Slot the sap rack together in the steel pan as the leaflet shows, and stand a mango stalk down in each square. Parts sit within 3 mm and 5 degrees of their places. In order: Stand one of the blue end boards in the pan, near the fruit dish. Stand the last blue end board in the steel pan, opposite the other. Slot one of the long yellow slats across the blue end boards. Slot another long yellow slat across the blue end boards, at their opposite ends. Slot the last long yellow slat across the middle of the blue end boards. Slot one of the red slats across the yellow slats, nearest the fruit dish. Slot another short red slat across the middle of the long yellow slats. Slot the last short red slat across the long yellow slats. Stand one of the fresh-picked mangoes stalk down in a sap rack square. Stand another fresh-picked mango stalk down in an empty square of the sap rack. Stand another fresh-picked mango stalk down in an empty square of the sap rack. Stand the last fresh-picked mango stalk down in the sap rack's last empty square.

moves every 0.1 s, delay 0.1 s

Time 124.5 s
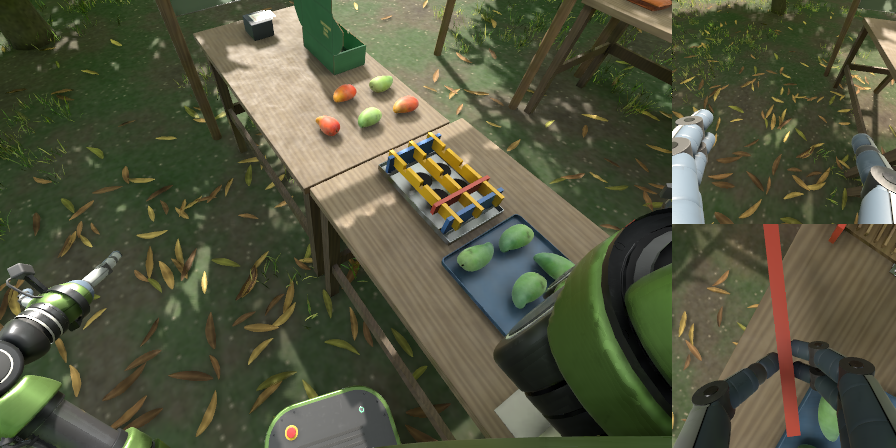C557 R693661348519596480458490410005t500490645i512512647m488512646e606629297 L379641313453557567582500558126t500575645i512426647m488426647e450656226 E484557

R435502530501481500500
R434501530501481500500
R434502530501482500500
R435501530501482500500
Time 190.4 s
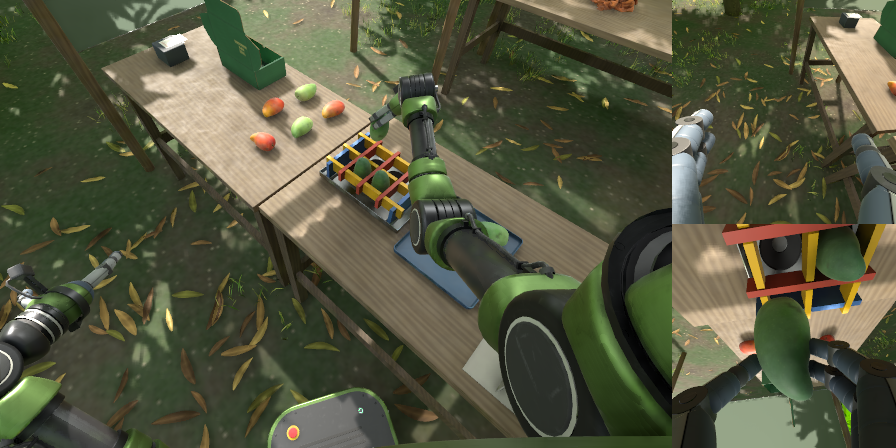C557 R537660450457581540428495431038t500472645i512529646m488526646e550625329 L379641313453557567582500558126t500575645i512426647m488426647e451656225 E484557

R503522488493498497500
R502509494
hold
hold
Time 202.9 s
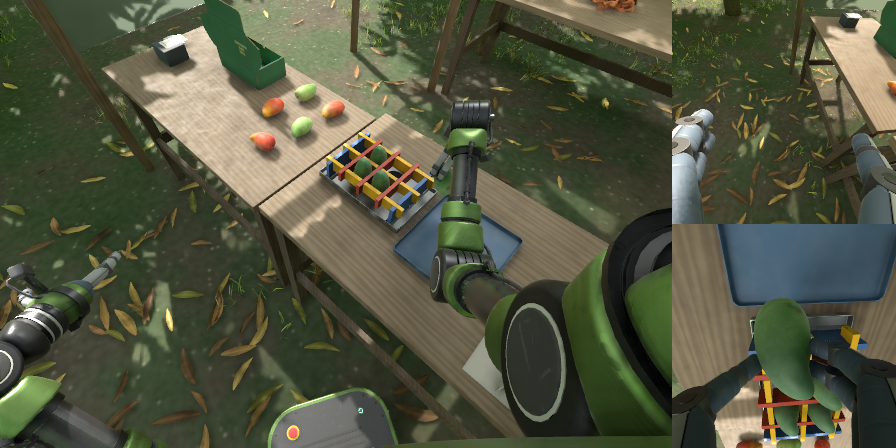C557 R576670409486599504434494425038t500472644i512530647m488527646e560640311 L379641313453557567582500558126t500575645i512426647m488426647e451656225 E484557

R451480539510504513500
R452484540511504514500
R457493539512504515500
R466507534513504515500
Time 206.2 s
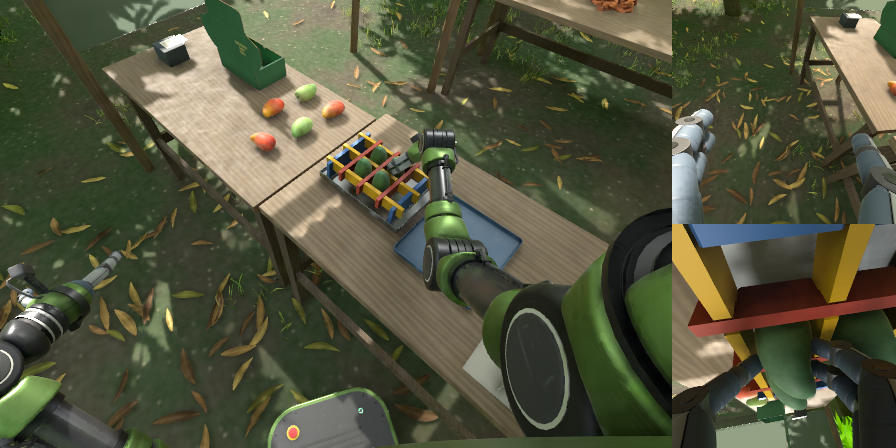C556 R553690432455584531431490428041t500473644i512532647m488530647e557637316 L379641313453557567582500558126t500575645i512426647m488426647e451656226 E484557

R501501499t500489501i500507500m500507500
Rt500485502i500509500m500509500
R501499499t500483502i500509500
R501495499t500481502i500510500m500503500
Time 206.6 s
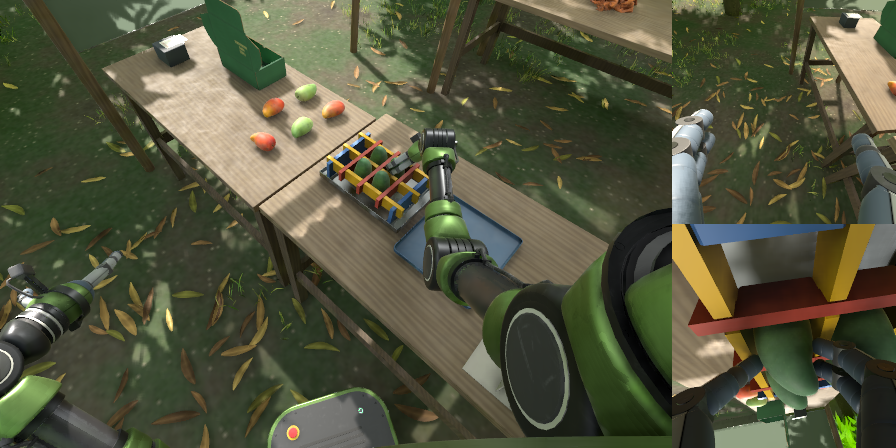C556 R552690432455584531431489428046t500472643i512534646m488536647e557637316 L379641313453557567582500558126t500575645i512426647m488426647e451656226 E484557

R501489499t500480502
R502482500t500481501i500500501
R501475499t500497500i500497500
R501473498499499498500t500506500
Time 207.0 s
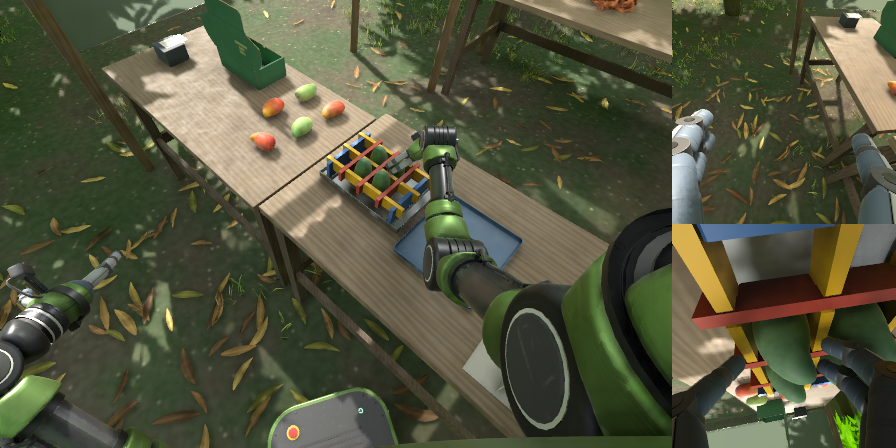C557 R552687432455584530431489428071t500452646i512543646m488539647e557637316 L379641313453557567582500558126t500575645i512426647m488426647e451656225 E484557

R502475495498498496500t500509500
R505481492494496491500i500499500
R510487487491495486500
R516490481489493483500
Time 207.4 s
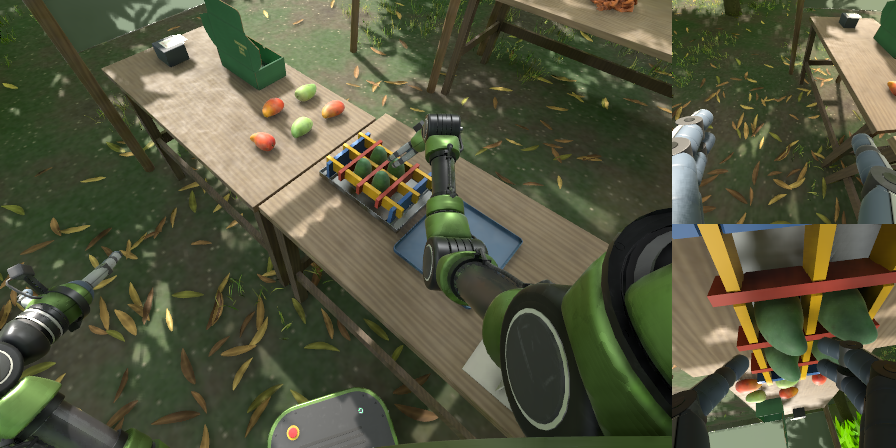C557 R553680431458587528432490427064t500458646i512540646m488539647e557637316 L379641313453557567582500558126t500575645i512426647m488426647e451656225 E484557

R522490475488493481500t500501500
R527487469488493482500
R529484467489494483500
R524485473492495486500
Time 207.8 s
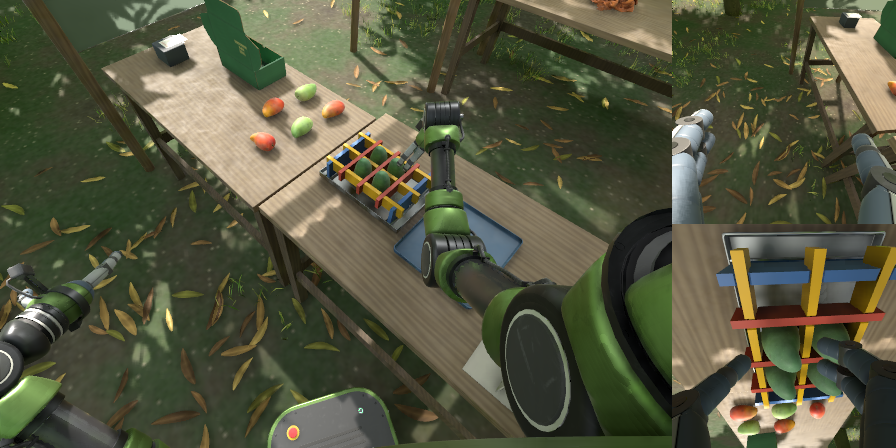C557 R560677423475596513436494423062t500460646i512539646m488539647e556636317 L379641313453557567582500558126t500575645i512426647m488426647e451656225 E484557

R516489482494496490500
R507494492
R502497497
hold
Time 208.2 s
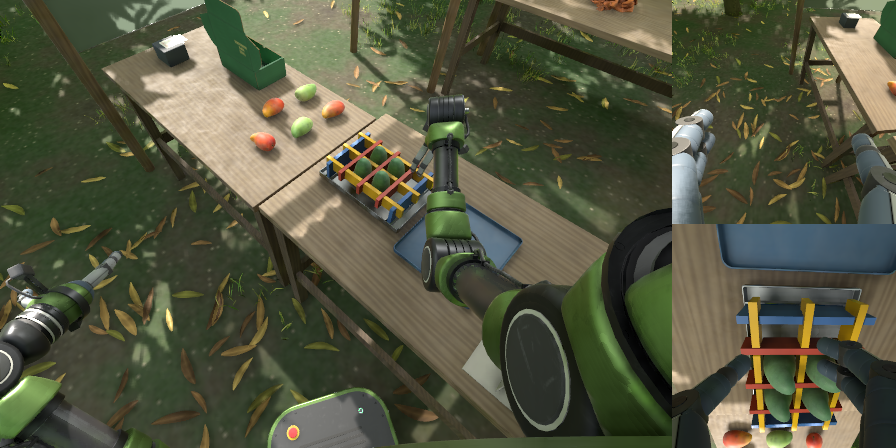C557 R567673416487599504439496421062t500460646i512539646m488539647e556637316 L379641313453557567582500558126t500575645i512426647m488426647e451656226 E484557

hold
hold
R499497500500502500500t500501500i500499500m500499500
R497497501501505500500
R492498506501510500500
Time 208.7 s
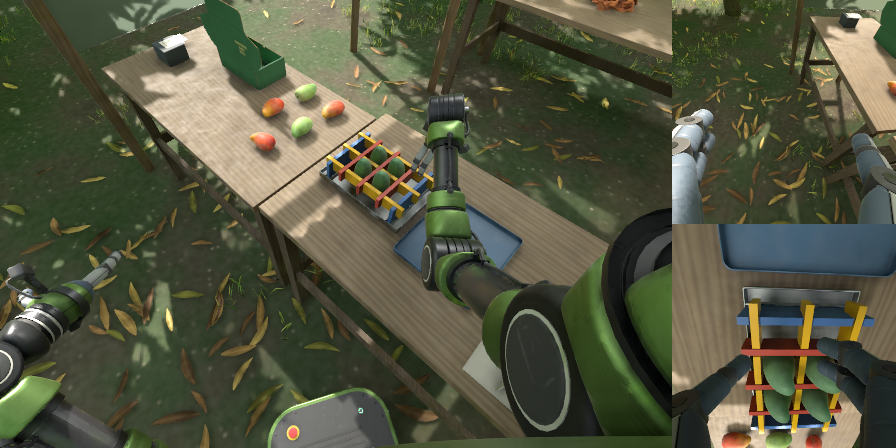C557 R567673416488599504439496421062t500460646i512539646m488539647e556637316 L379641313453557567582500558126t500575645i512426647m488426647e451656225 E484557

R486502511502515500500
R477505520502520500500
R469507527503522500500
R467505529503524499500
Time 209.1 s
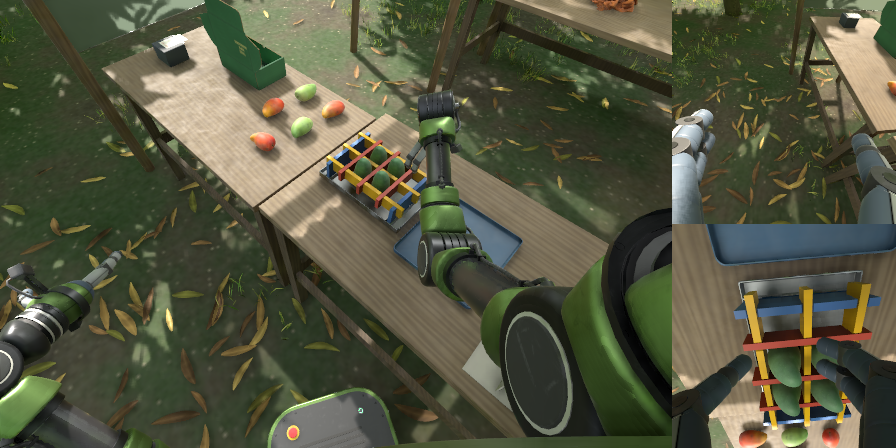C557 R563673419488599507428496431061t500461646i512539646m488538647e553635319 L379641313453557567582500558126t500575645i512426647m488426647e451656225 E484557

R470502525504524499500
R478499518504523499500
R485499512503521500500
R492500507502516500500
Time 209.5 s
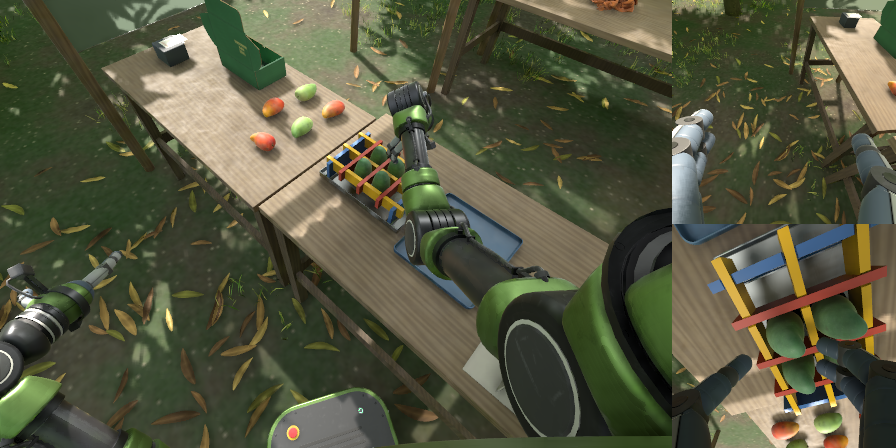C557 R553675428492599513412499453061t500461646i512539646m488538647e547627326 L379641313453557567582500558126t500575645i512426647m488426647e451656225 E484557

R495502503501511500500
R498502501501506500500
hold
hold
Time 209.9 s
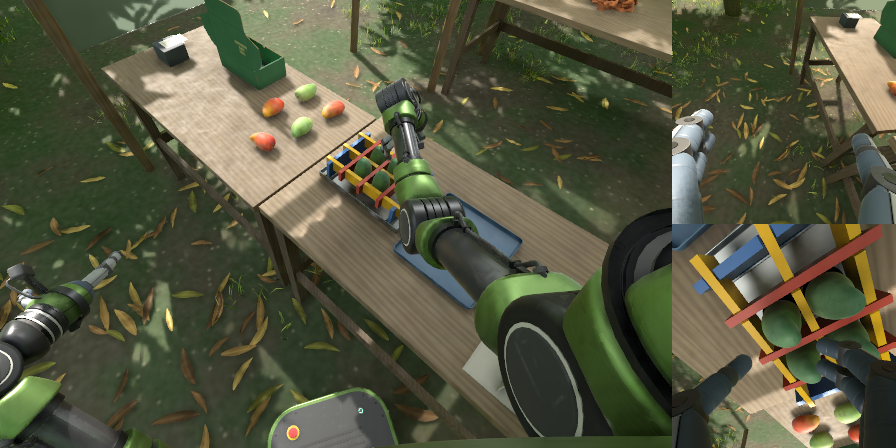C557 R551675431494599516406500467061t500461646i512539646m488538647e545624330 L379641313453557567582500558126t500575645i512426647m488426647e451656225 E484557

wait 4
R501500498
hold
hold
hold
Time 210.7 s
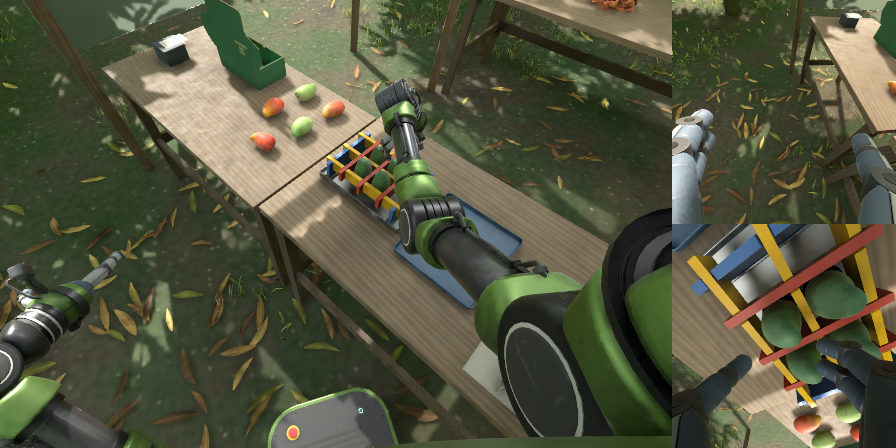C557 R551676431494598516405500467061t500461646i512539646m488538647e545624329 L379641313453557567582500558126t500575645i512426647m488426647e451656225 E484557

R501504499
R501509499
R502517498
R502521498
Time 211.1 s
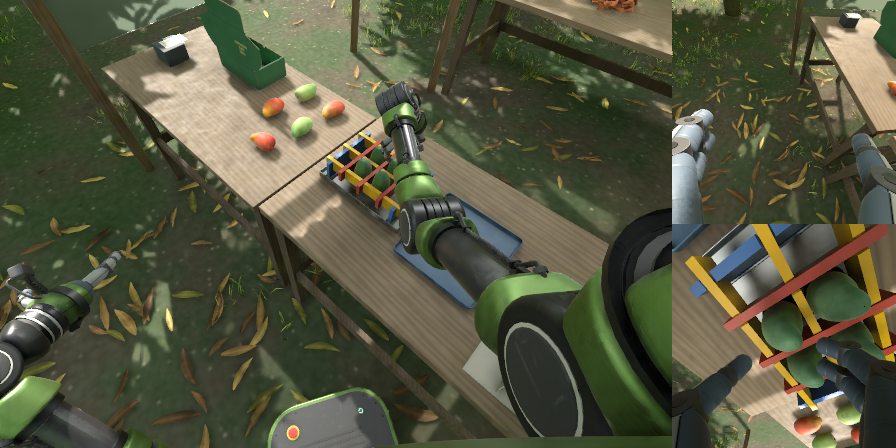C557 R551678431494599516405500467061t500461646i512539646m488538647e545624330 L379641313453557567582500558126t500575645i512426647m488426647e451656225 E484557

R503523498
R502521499
R502518499
R501514500501499500500
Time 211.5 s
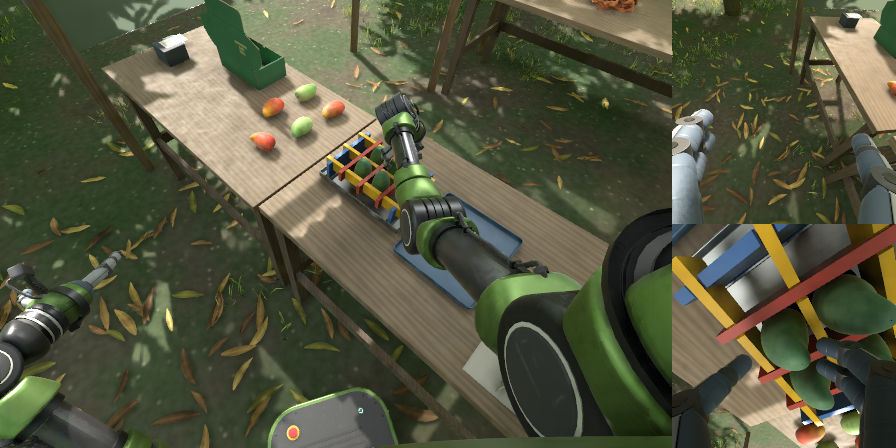C557 R552684431494599516405500467061t500461646i512539646m488538647e546624329 L379641313453557567582500558126t500575645i512426647m488426647e451656225 E484557

R502510500
R502506500
R504503500500500500500
R505501501
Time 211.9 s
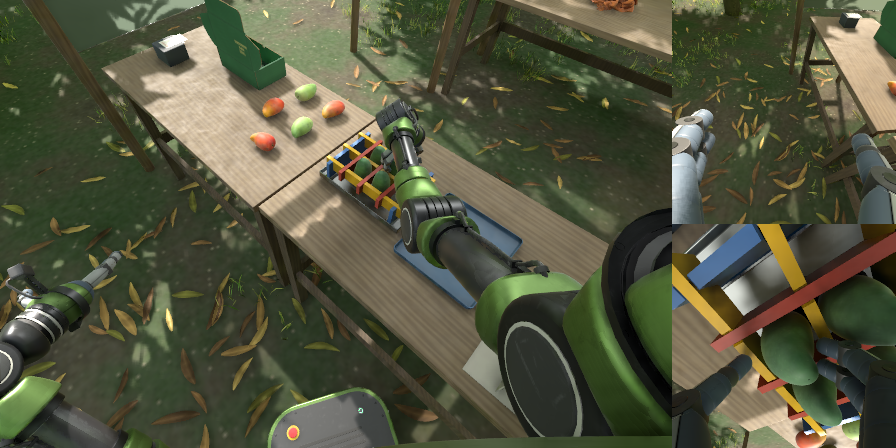C557 R553689431494598517406500467061t500461646i512539646m488538647e546624330 L379641313453557567582500558126t500575645i512426647m488426647e451656225 E484557

R505500501
R504499501
R503499500
hold
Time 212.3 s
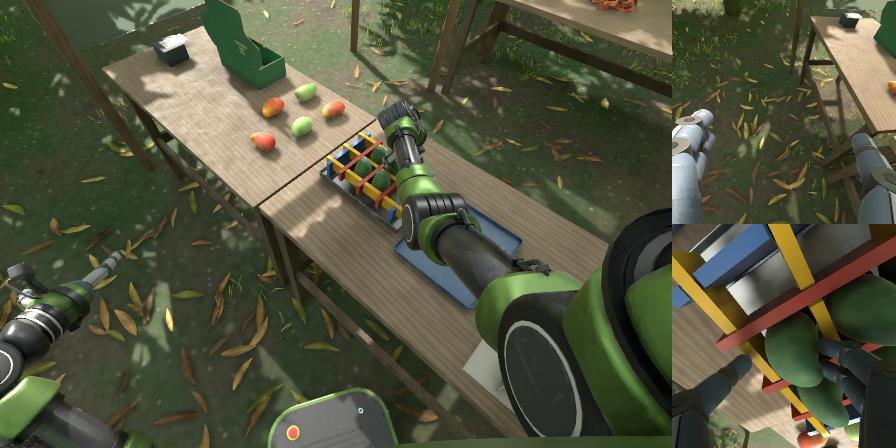C557 R554689432494598517406500467061t500461646i512539646m488538647e546623331 L379641313453557567582500558126t500575645i512426647m488426647e451656225 E484557

hold
hold
R500494499i500498501
R500488499
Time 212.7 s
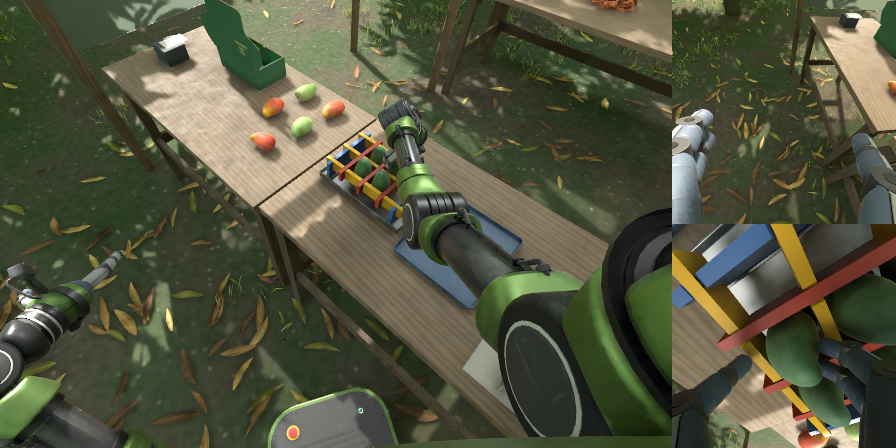C557 R555689432494598516406500467061t500461646i512540646m488538647e547622331 L379641313453557567582500558126t500575645i512426647m488426647e451656225 E484557

R500480499
R500475499i500499500
R499472500499498500500
R497470501498496499500
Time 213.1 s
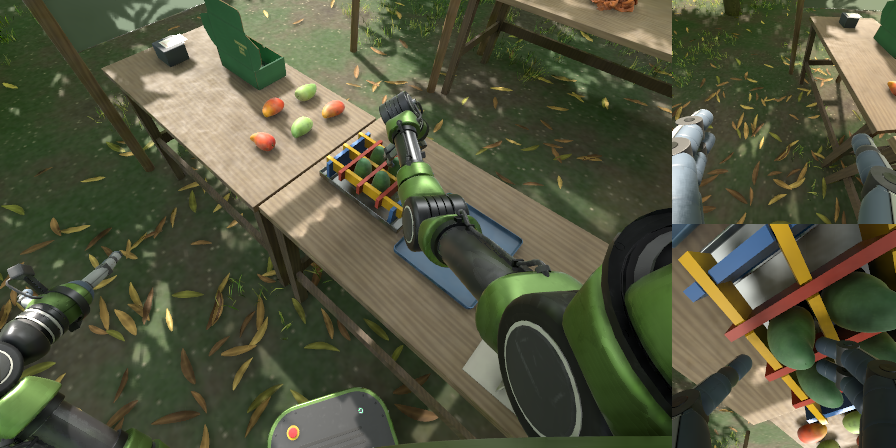C557 R554683432494598517406500467060t500461646i512538647m488538647e547623330 L379641313453557567582500558126t500575645i512426647m488426647e451656225 E484557

R492468506496491499500
R485466512494486498500
R478460517492482498500
R473453520492480498500
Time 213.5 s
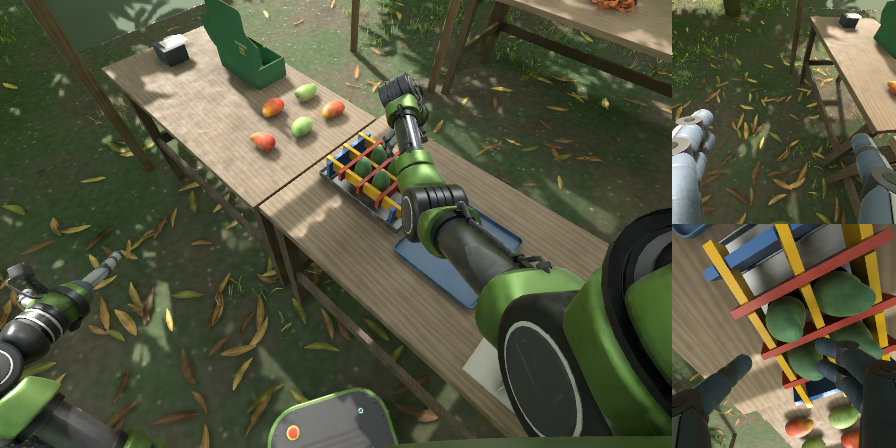C557 R552674434494599512409500459060t500461646i512538647m488538647e546620333 L379641313453557567582500558126t500575645i512426647m488426647e451656225 E484557

R474449519492480498500
R477452516492481498500
R483462510494485498500
R489474506496490499500
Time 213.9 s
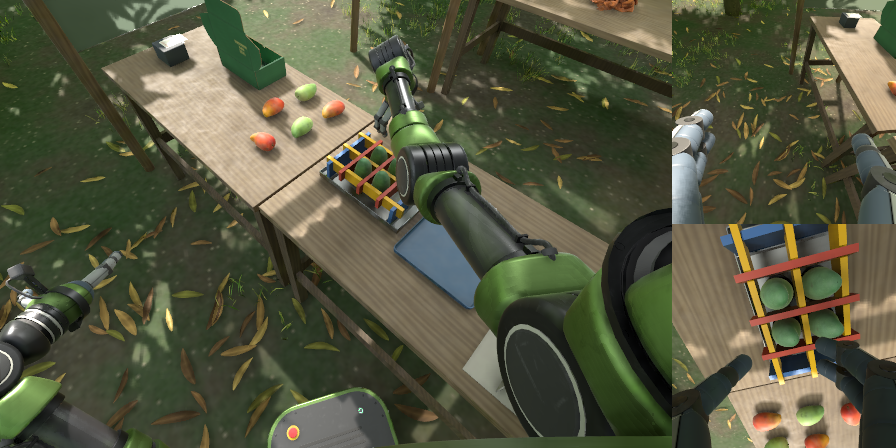C557 R544659440495600501420497440060t500461646i512538647m488538647e542604342 L379641313453557567582500558126t500575645i512426647m488426647e451656225 E484557

R495486501
R499493500499498500500
hold
hold
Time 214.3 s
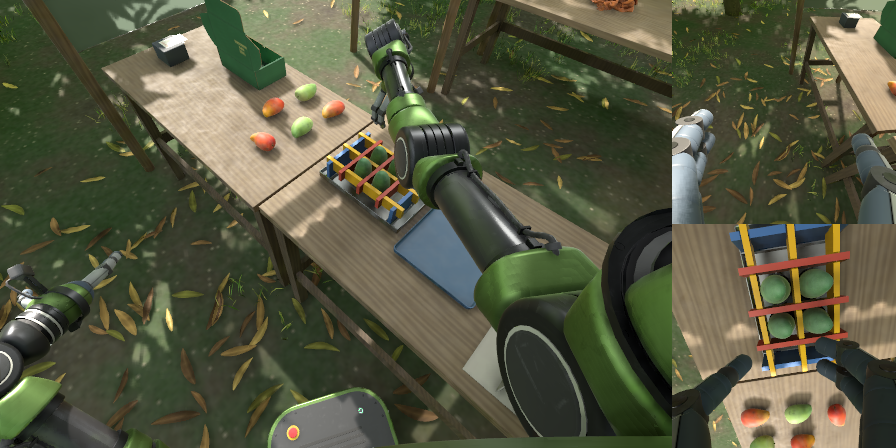C557 R541653442496600497426495433060t500461646i512538647m488538647e541596346 L379641313453557567582500558126t500575645i512426647m488426647e451656225 E484557

hold
hold
hold
hold
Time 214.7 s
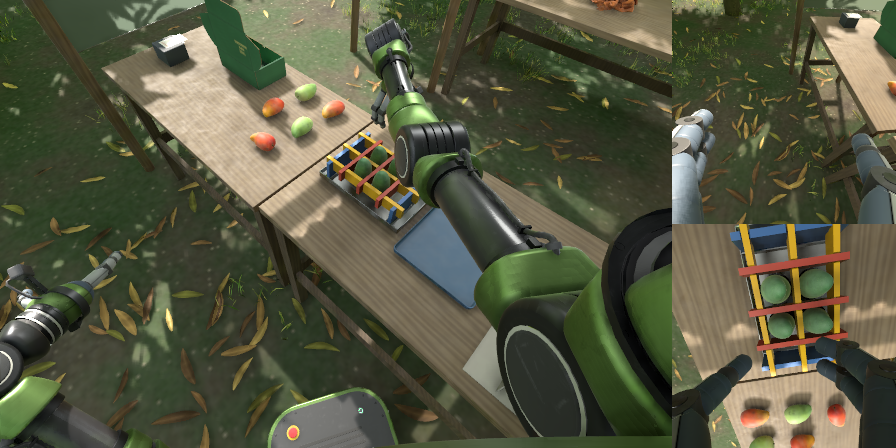C557 R541653442496600497426495433060t500461646i512538647m488538647e541596346 L379641313453557567582500558126t500575645i512426647m488426647e451656225 E484557

hold
hold
hold
hold
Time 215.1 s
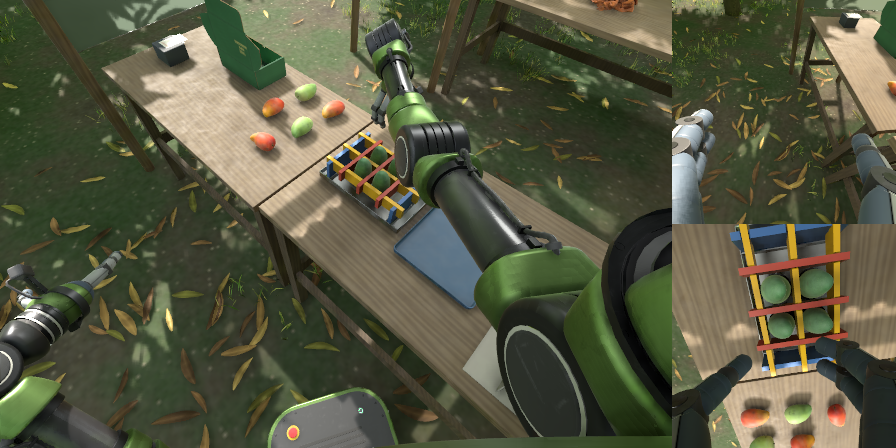C557 R541653442496600497426495433060t500461646i512538647m488538647e541596346 L379641313453557567582500558126t500575645i512426647m488426647e451656225 E484557

done
